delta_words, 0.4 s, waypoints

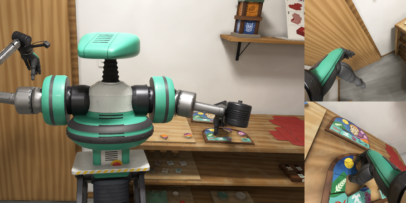R 408 656 1388, -1 100 5, 40 -4 92, 30, tips 14 14 124, 15 74 126, 6 45 63, -10 43 56, -22 41 51. L -580 353 1312, 0 100 1, 16 1 -99, 96, tips 15 12 123, 21 -106 124, 4 -106 125, -13 -107 122, -28 -104 102. Base. Camera 681, 2 33 94, 100 -5 0

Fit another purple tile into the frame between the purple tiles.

R left 6 up 29 away 2 open 13t501492500i500513500m500498508r500497508l501498506 L away 1 tipnear 1 B500500500
